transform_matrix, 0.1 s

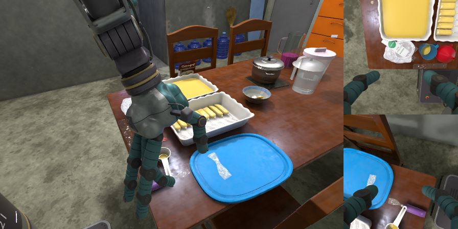R 625 -69 209, 27 -32 -91, -94 -30 -17, 104, tips 0 -69 232, 37 164 206, 0 63 234, -37 164 206. L 669 566 376, 0 0 -100, 0 -100 0, 104, tips 0 69 232, 37 -164 206, 0 -63 235, -37 -164 206. Camera 462 -353 619, 33 73 -60, 90 -43 -3
right matrix: 0.216 -0.938 0.270 0.625 -0.899 -0.299 -0.321 -0.069 0.382 -0.174 -0.908 0.209; gripper: 0.104; thumb: 0.000 -0.069 0.232; index: 0.037 0.164 0.206; middle: 0.000 0.063 0.234; ring: -0.037 0.164 0.206
left matrix: 1.000 0.000 -0.002 0.669 0.000 -1.000 -0.002 0.566 -0.002 0.002 -1.000 0.376; gripper: 0.104; thumb: 0.000 0.069 0.232; index: 0.037 -0.164 0.206; middle: 0.000 -0.063 0.235; ring: -0.037 -0.164 0.206

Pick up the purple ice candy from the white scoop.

right matrix: 0.423 -0.851 0.313 0.615 -0.814 -0.508 -0.282 -0.057 0.399 -0.135 -0.907 0.196; gripper: 0.086; thumb: 0.000 -0.064 0.232; index: 0.037 0.161 0.209; middle: 0.000 0.055 0.233; ring: -0.037 0.161 0.209
left matrix: 1.000 0.001 -0.001 0.669 0.001 -1.000 -0.002 0.566 -0.001 0.002 -1.000 0.376; gripper: 0.086; thumb: 0.000 0.064 0.232; index: 0.037 -0.161 0.209; middle: 0.000 -0.055 0.234; ring: -0.037 -0.161 0.209
